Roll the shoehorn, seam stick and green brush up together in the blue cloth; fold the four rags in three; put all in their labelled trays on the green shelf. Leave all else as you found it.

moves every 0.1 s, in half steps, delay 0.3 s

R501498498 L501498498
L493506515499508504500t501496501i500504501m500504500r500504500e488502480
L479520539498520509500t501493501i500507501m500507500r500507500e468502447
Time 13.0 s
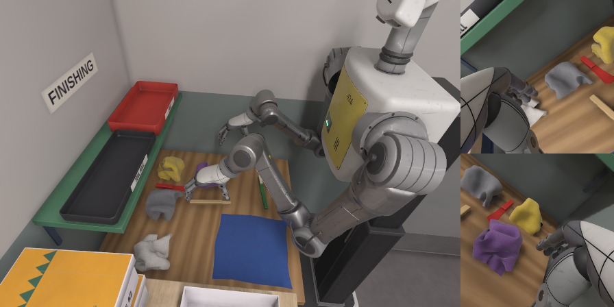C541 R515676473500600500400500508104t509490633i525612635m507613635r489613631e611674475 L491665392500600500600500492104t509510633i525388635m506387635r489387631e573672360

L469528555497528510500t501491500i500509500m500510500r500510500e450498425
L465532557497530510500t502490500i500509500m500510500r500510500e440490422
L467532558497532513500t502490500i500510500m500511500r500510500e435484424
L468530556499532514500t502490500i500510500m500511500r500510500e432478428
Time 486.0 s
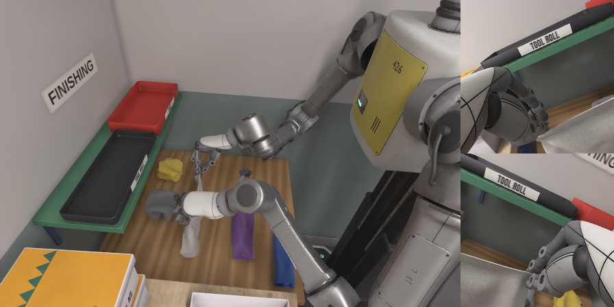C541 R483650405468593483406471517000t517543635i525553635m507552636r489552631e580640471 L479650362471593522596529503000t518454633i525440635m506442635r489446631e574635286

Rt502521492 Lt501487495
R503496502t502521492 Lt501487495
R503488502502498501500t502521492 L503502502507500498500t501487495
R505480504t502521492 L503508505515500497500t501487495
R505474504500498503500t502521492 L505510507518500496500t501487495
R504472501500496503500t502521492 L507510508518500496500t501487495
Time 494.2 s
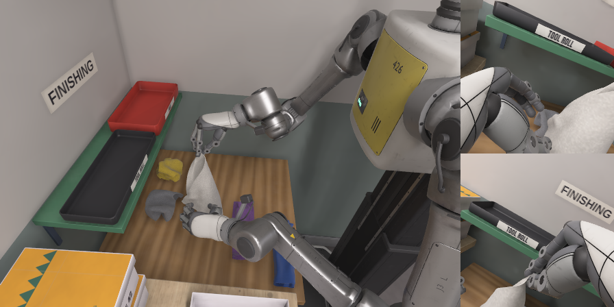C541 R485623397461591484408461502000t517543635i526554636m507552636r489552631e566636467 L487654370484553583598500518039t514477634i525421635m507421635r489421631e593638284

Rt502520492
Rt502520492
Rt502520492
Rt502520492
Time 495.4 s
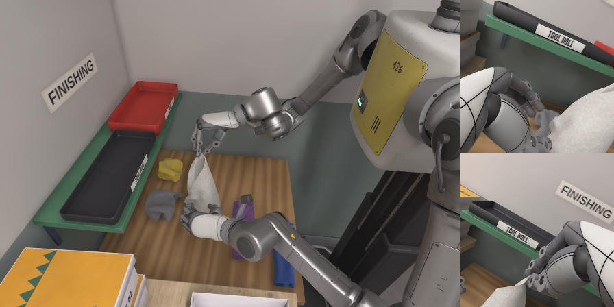C541 R485623397461591484408461502000t517543635i525554636m507552636r489552631e566636467 L487654370484553583598500518039t514477634i525421635m507421635r489421631e593638284

Rt502520492
Rt502520492
Rt502520492
Rt502520492
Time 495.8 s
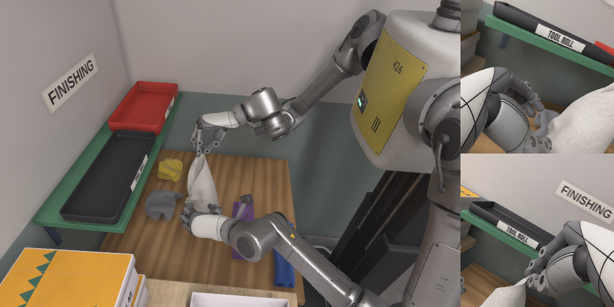C541 R485623397461591484408461502000t517543635i525554636m507552636r489552631e566636467 L487654370484553583598500518039t514477634i525421635m507421635r489421631e593638284

Rt502520492
Rt502520492
Rt502520492
Rt502520492
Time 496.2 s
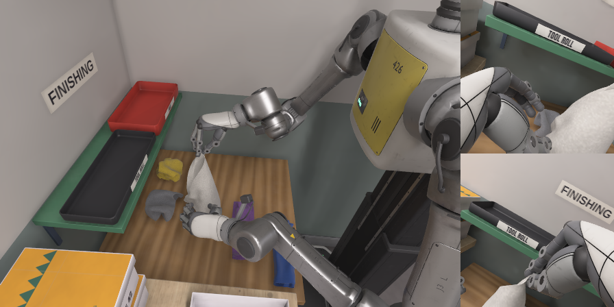C541 R485623397461591484408461502000t517543635i525554636m507552636r489552631e566636467 L487654370484553583598500518039t514477634i525421635m507421635r489421631e593638284

Rt502520493
Rt502520493
Rt502520492
Rt502520492
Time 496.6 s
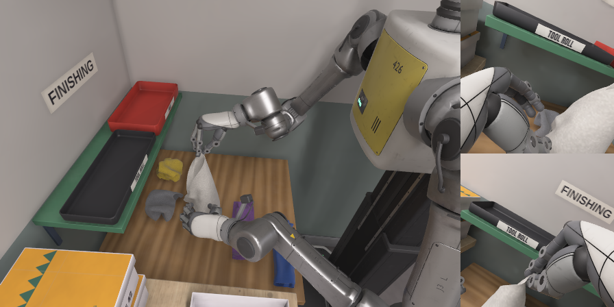C541 R485623397461591484408461502000t517543635i525554636m507552636r489552631e566636467 L487654370484553583598500518039t514477634i525421635m507421635r489421631e593638284

Rt502520492
Rt502520492
Rt502520492
Rt502520492
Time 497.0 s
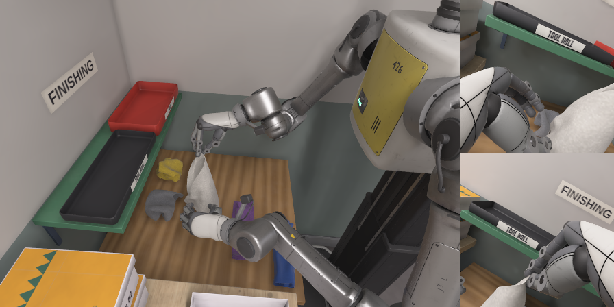C541 R485623397461591484408461502000t517543635i526554636m507552636r489552631e566636467 L487654370484553583598500518039t514477634i525421635m507421635r489421631e593638284

Rt502520492
Rt502520492
Rt502520492
Rt502520492
Rt502520492
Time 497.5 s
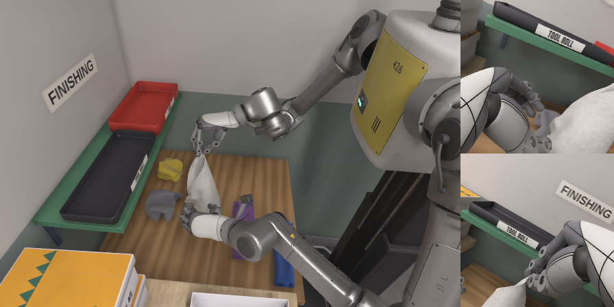C541 R485623397461591484408461502000t517543635i525554636m507552636r489552631e566636467 L487654370484553583598500518039t514477634i525421635m507421635r489421631e593638284

Rt502520493
Rt502520493
Rt502520492
Rt502520492
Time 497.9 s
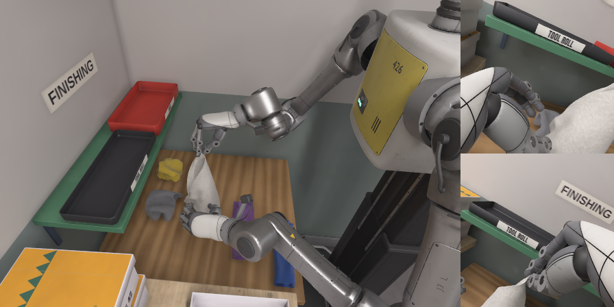C541 R485623397461591484408461502000t517543635i525554636m507552636r489552631e566636467 L487654370484553583598500518039t514477634i525421635m507421635r489421631e593638284

Rt502520492
Rt502520492
Rt502520492
Rt502520492
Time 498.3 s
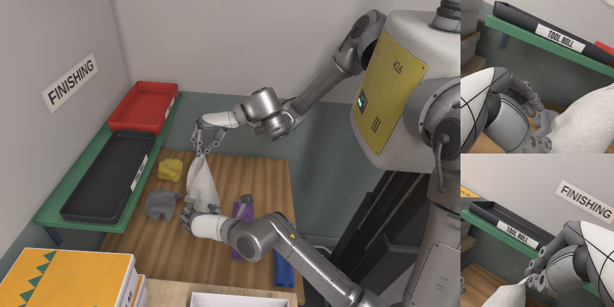C541 R485623397461591484408461502000t517543635i525554636m507552636r489552631e566636467 L487654370484553583598500518039t514477634i525421635m507421635r489421631e593638284

Rt502520492
Rt502520492
Rt502520492
Rt502520492
Rt502520492
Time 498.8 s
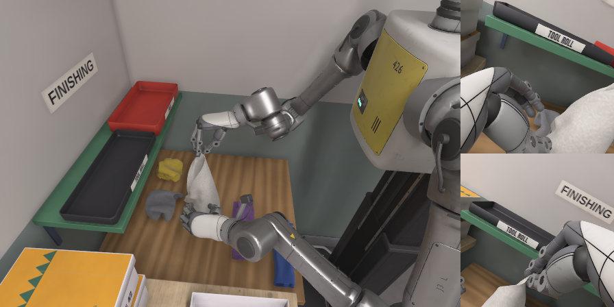C541 R485623397461591484408461502000t517543635i525554636m507552636r489552631e566636467 L487654370484553583598500518039t514477634i525421635m507421635r489421631e593638284

Rt502520492
Rt502520493 L502496501t500502500i500499500m500498500r500499500
Rt502520493 L498482506502504504500t499505500i500495500m500495500r500495500
Rt502520492 L493464509504510508500
Rt502520492 L491456511504512508500
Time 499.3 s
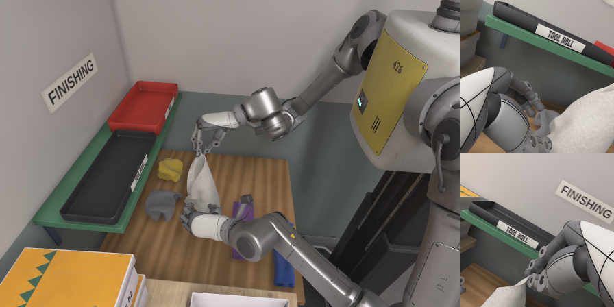C541 R485623397461591484408461502000t517543635i525554636m507552636r489552631e566636467 L487654370484553583598500518039t514477634i525421635m507421635r489421631e593638284

Rt502520492 L492454514504512511500
Rt502520492 L493460515504512511500
Rt502520492 L495464516504514511500
Rt502520492 L498470516503514510500
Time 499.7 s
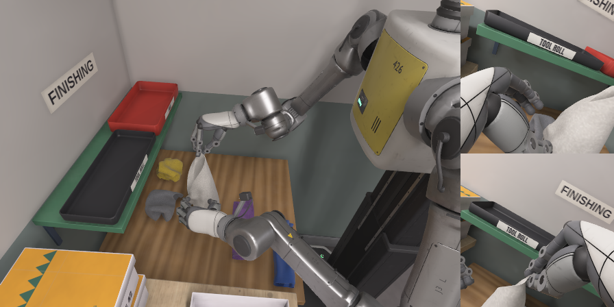C541 R485623397461591484408461502000t517543635i525554636m507552636r489552631e566636467 L485649372487551585599504513049t513481634i525416635m507417635r489416631e589635281

Rt502520492 L499472517505512509500
Rt502520492 L502476517
Rt502520492 L504480518500502503500
Rt502520492 L504482521
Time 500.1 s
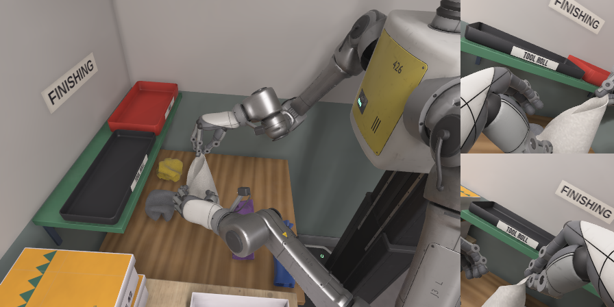C541 R485623397461591484408461502000t517543635i525554636m507552636r489552631e566636467 L484642375491548587599510505049t513482634i525416635m507417635r489416631e582632277

Rt502520492 L505486522
Rt502520492 L505488522
Rt502520493 L504490521
Rt502520493 L503494515
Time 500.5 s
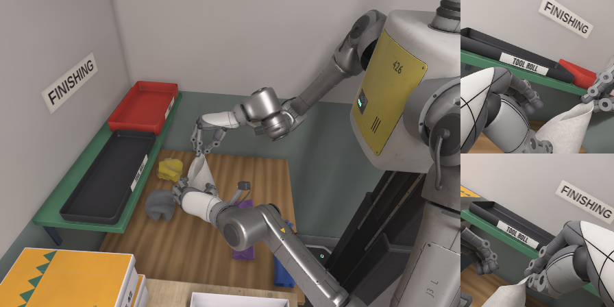C541 R485623397461591484408461502000t517543635i525554636m507552636r489552631e566636467 L484638378492547588599514501049t513482634i525416635m507417635r489416631e579632278

Rt502520492
Rt502520492
Rt502520492
Rt502520492
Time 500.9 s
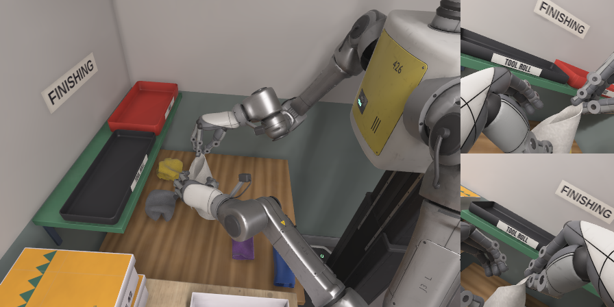C541 R485623397461591484408461502000t517543635i526554636m507552636r489552631e566636467 L484636382492547588599514501049t513482634i525416635m507417635r489416631e579634281

Rt502520492
Rt502520492 L504498511
Rt502520492 L507498521
Rt502520492 L510498526
Rt502520492 L511500524
Rt502520492 L513500523
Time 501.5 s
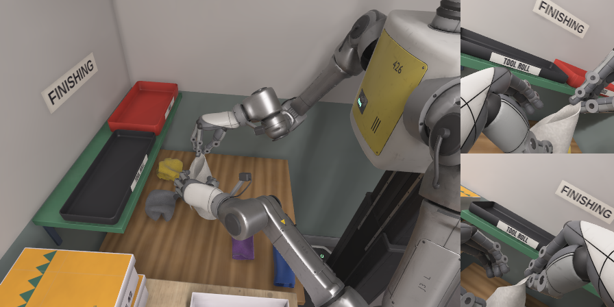C541 R485623397461591484408461502000t517543635i525554636m507552636r489552631e566636467 L485636383492547588599514501049t513482634i525416635m507417635r489416631e579634282

Rt502520492 L514502521
Rt502520492 L515500520
Rt502520493 L515500517
Rt502520493 L516500515
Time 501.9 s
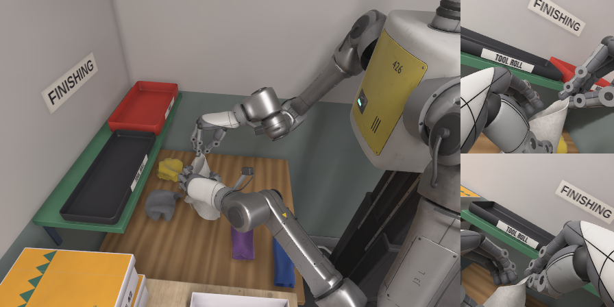C541 R485623397461591484408461502000t517543635i525554636m507552636r489552631e566636467 L486636388492547588599514501049t513482634i525416635m507417635r489416631e580637287

Rt502520492 L518502516e505504507
Rt502520492 L519502512e505502504
Rt502520492 L515504507e508504503
Rt502520492 L516508502e512504501
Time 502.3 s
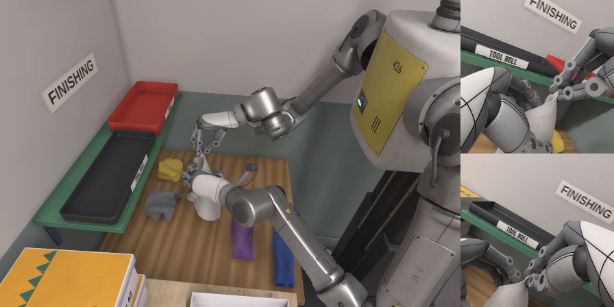C541 R485623397461591484408461502000t517543635i526554636m507552636r489552631e566636467 L489636392492547588599514501049t513482634i525416635m507417635r489416631e582639290

Rt502520492 L516514500e513502500
Rt502520492 L514522496e517502498
Rt502520492 L512526494e517502498
Rt502520492 L509524495e512500497
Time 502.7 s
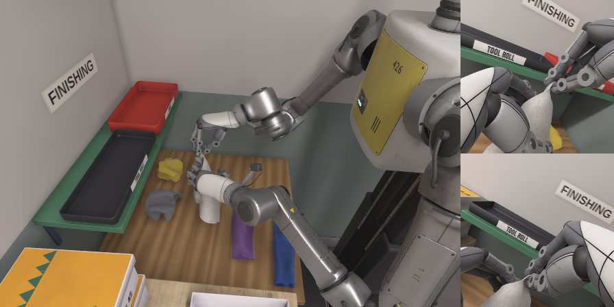C541 R485623397461591484408461502000t517543635i525554636m507552636r489552631e566636467 L492638393492547588599514501049t513482634i525416635m507417635r489416631e584639291

Rt502520492 L508518496e508500499
Rt502520492 L504510498e503500500
Rt502520492 Le497500500
Rt502520492
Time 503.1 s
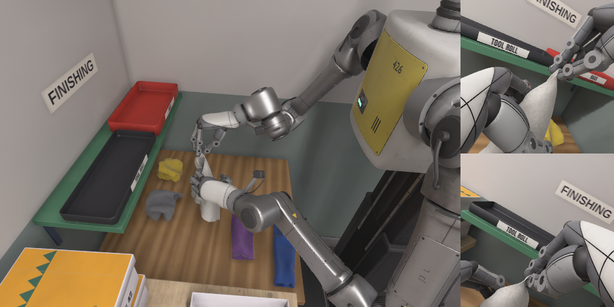C541 R485623397461591484408461502000t517543635i525554636m507552636r489552631e566636467 L494643392492547588599514501049t513482634i525416635m507417635r489416631e588640290

Rt502520493
Rt502520493
Rt502520492
Rt502520492
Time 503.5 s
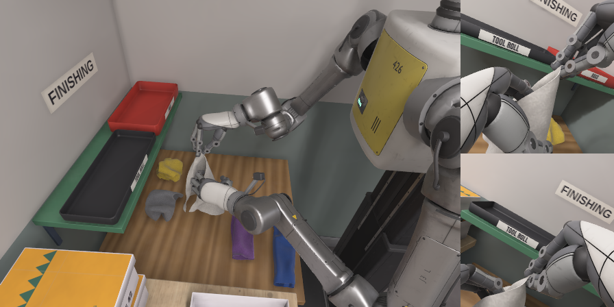C541 R485623397461591484408461502000t517543635i525554636m507552636r489552631e566636467 L494644392492547588599514501049t513482634i525416635m507417635r489416631e588640290

Rt502520492
Rt502520492
Rt502520492
Rt502520492
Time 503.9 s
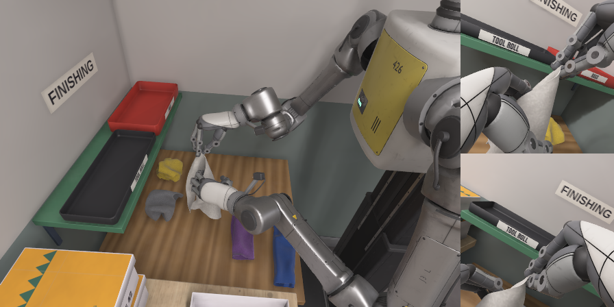C541 R485623397461591484408461502000t517543635i525554636m507552636r489552631e566636467 L494644392492547588599514501049t513482634i525416635m507417635r489416631e588640290

Rt502520492
Rt502520492
Rt502520492
Rt502520492
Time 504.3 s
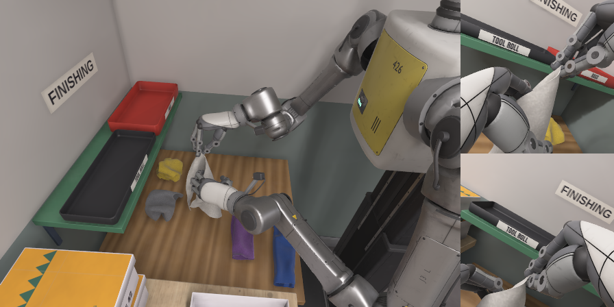C541 R485623397461591484408461502000t517543635i525554636m507552636r489552631e566636467 L494644392492547588599514501049t513482634i525416635m507417635r489416631e588640290

Rt502520492
Rt502520492
Rt502520493
Rt502520493
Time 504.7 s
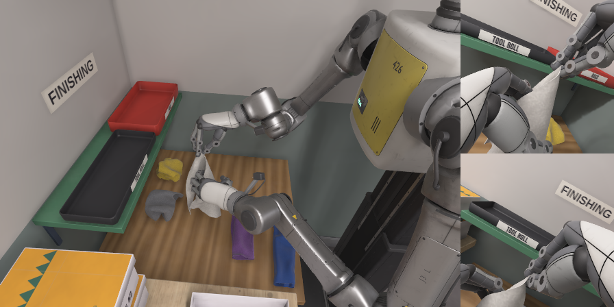C541 R485623397461591484408461502000t517543635i525554636m507552636r489552631e566636467 L494644392492547588599514501049t513482634i525416635m507417635r489416631e588640290

Rt502520492
Rt502520492
Rt502520492
Rt502520492
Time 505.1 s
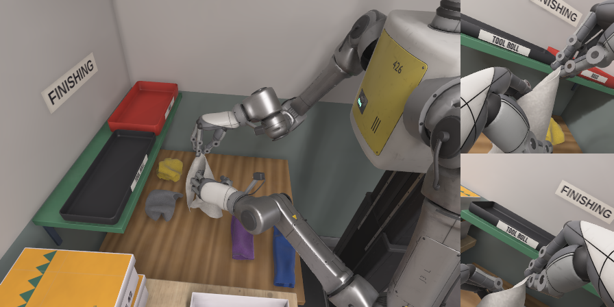C541 R485623397461591484408461502000t517543635i526554636m507552636r489552631e566636467 L494644392492547588599514501049t513482634i525416635m507417635r489416631e588640290

Rt502520492
Rt502520492
Rt502520492
Rt502520492
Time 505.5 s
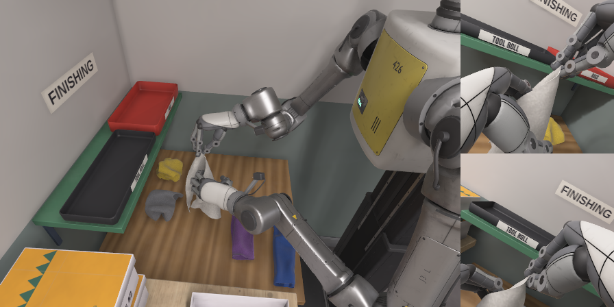C541 R485623397461591484408461502000t517543635i525554636m507552636r489552631e566636467 L494644392492547588599514501049t513482634i525416635m507417635r489416631e588640290

Rt502520492
Rt502520492
Rt502520492
Rt502520492
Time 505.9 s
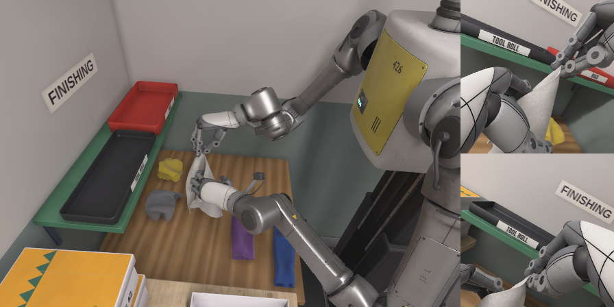C541 R485623397461591484408461502000t517543635i525554636m507552636r489552631e566636467 L494644392492547588599514501049t513482634i525416635m507417635r489416631e588640290

Rt502520492
Rt502520493
Rt502520493
Rt502520492
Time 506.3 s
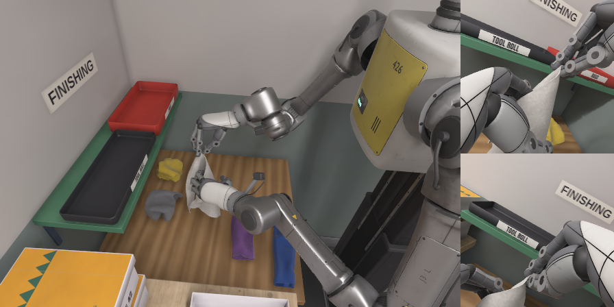C541 R485623397461591484408461502000t517543635i525553636m507552636r489552631e566636467 L494644392492547588599514501049t513482634i525416635m507417635r489416631e588640290

Rt502520492
Rt502520492
Rt502520492
Rt502520492
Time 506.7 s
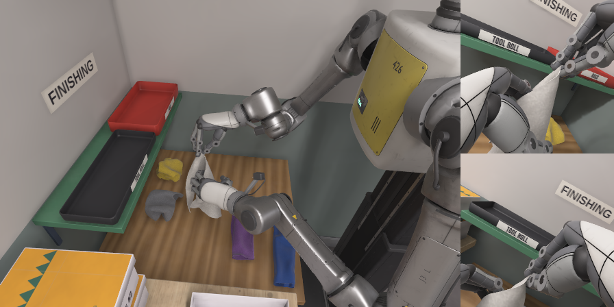C541 R485623397461591484408461502000t517543635i526554636m507552636r489552631e566636467 L494644392492547588599514501049t513482634i525416635m507417635r489416631e588640290

Rt502520492
Rt502520492
Rt502520492 L501504498t501496500i500503500m500503500r500503500
Rt502520492 L499516492498500496500t501494500i500505500m500505500r500505500
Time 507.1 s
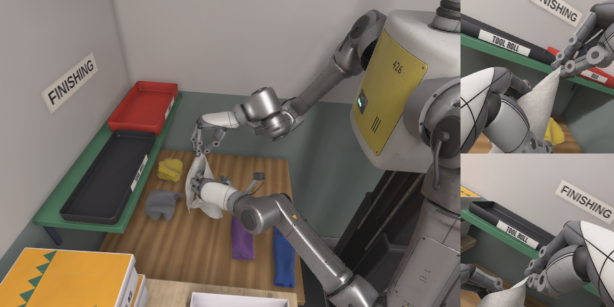C541 R485623397461591484408461502000t517543635i525554636m507552636r489552631e566636467 L494644392492547588599514501049t513482634i525416635m507417635r489416631e588640290

Rt502520492 L498526486498500493500i500505500m500505500r500505500
Rt502520492 L497528485498500493500t500501500i500501500m500501500r500505500
Rt502520492 L498524486497500495500t500496500i500502500m500501500r500506500
Rt502520492 L497522488497500495500t500501500i500501500m500501500r500501500
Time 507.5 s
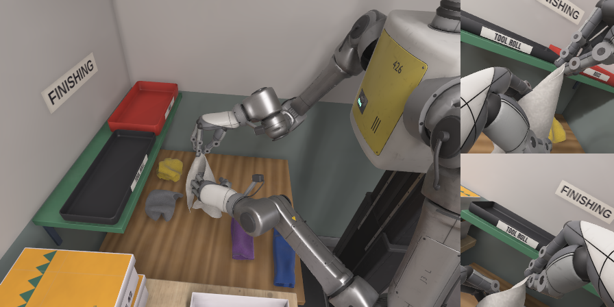C541 R485623397461591484408461502000t517543635i525554636m507552636r489552631e566636467 L494646391493548588599512501041t514477634i525420635m507420635r489419631e588640290

Rt502520493 L499520489495500493500t500499500m500501500r500501500
Rt502520493 L499518492495500493500t500493499i500505500m500503500r500503500
Rt502520492 L499514492497500495500t500499500i500501500m500501500r499500500
Rt502520492 L499512494498500493500t500494499i500504499m500502499r500502500
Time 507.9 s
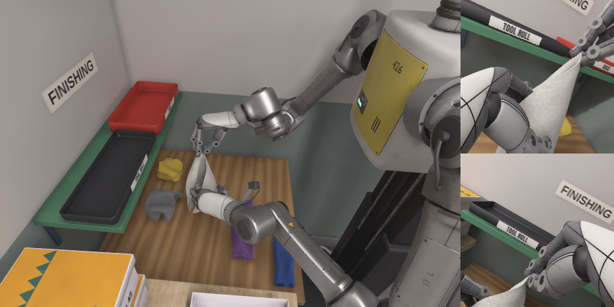C541 R485623397461591484408461502000t517543635i525553636m507552636r489552631e566636467 L493652388495549587600508501038t514476634i525422635m507422635r489424631e587638287

Rt502520492 L501508496498500493500t501490498i500506499m500504499r500504500
Rt502520492 L501504498497500495500t500493499i500504500m500503500
Rt502520492 L501500498495500496500t500498500
Rt502520492 Lt499502501m500501500r500503500
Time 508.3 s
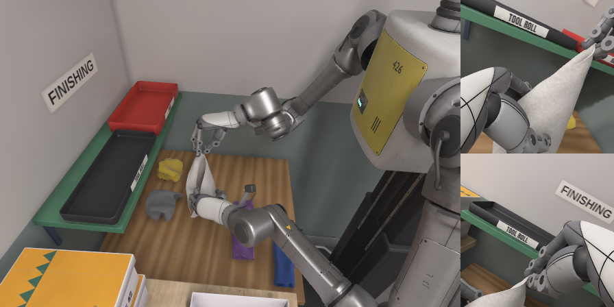C541 R485623397461591484408461502000t517543635i525554636m507552636r489552631e566636467 L493655386498551586600503501032t515473634i525425635m507424635r488425631e586637285

Rt502520492 Lt499502501r500503500
Rt502520492 Lt499502501m500501500
Rt502520492 Lm500501500
Rt502520492 Lr500501500
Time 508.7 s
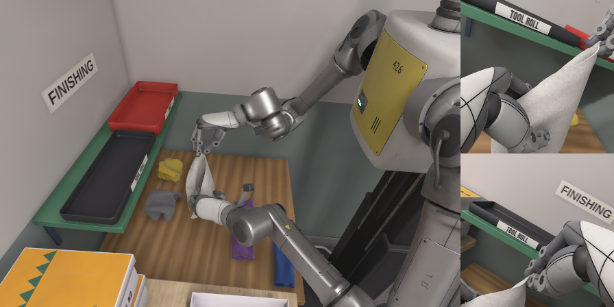C541 R485623397461591484408461502000t517543635i525554636m507552636r489552631e566636467 L492656385499553585600500501023t516467633i525429635m507427635r489431631e584636284

Rt502520492 Lm500501500
Rt502520492 Lr500501500
Rt502520492 Lt500501500
Rt502520493
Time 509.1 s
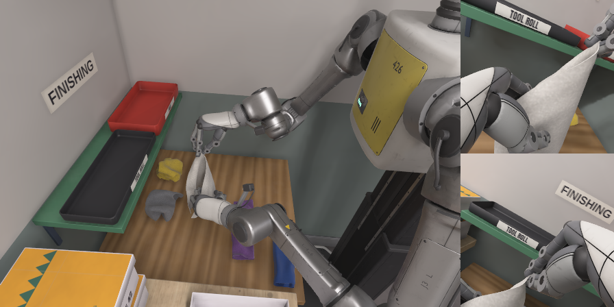C541 R485623397461591484408461502000t517543635i525554636m507552636r489552631e566636467 L493656385499553585600500501024t515469634i525429635m507428635r489433631e584636284

Rt502520493
Rt502520492
Rt502520492
Rt502520492
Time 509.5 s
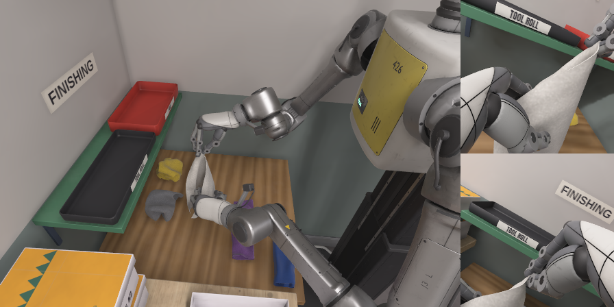C541 R485623397461591484408461502000t517543635i525554636m507552636r489552631e566636467 L493656385499553585600500501024t515469634i525429635m506429635r489433631e584636284

Rt502520492
Rt502520492
Rt502520492
Rt502520492
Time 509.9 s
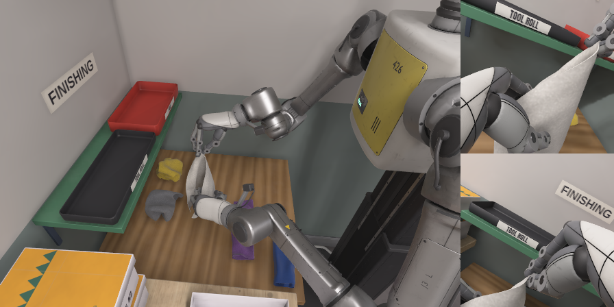C541 R485623397461591484408461502000t517543635i525554636m507552636r489552631e566636467 L493656385499553585600500501025t515470634i525429635m506429635r489433631e584636284

Rt502520492
Rt502520492
Rt502520492
Rt502520492
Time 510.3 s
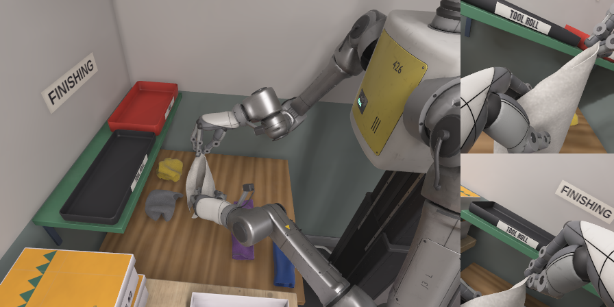C541 R485623397461591484408461502000t517543635i525554636m507552636r489552631e566636467 L493656385499553585600500501025t515470634i525429635m506429635r489433631e584636284

Rt502520492
Rt502520492
Rt502520493
Rt502520493
Rt502520492
Rt502520492
Rt502520492
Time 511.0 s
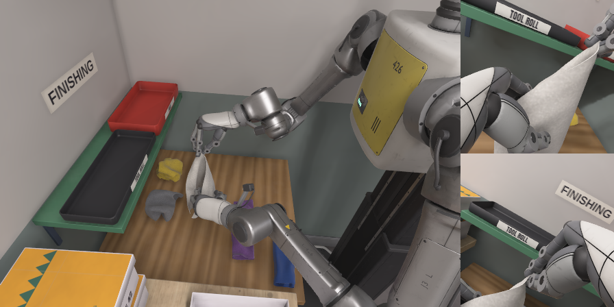C541 R485623397461591484408461502000t517543635i525553636m507552636r489552631e566636467 L493656385499553585600500501025t515470634i525429635m506429635r489433631e584636284

Rt502520492
Rt502520492
Rt502520492
Rt502520492 L501504496
Rt502520492 L499516489498500499500r500498500
Rt502520492 L498522483t500501500r500495500
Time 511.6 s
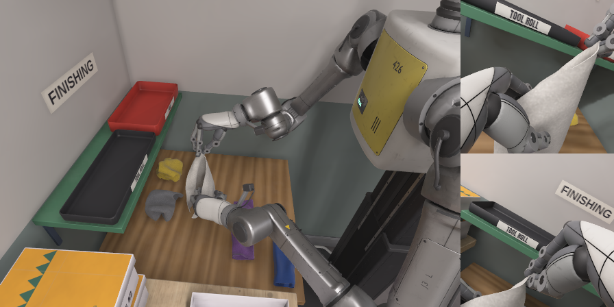C541 R485623397461591484408461502000t517543635i525554636m507552636r489552631e566636467 L493656385499553585600500501025t515470634i525429635m506429635r489433631e584636284

Rt502520492 L498522483497500500500r500495500
Rt502520492 L498522483
Rt502520492 L500520484496500502500
Rt502520492 L498518486494500501500
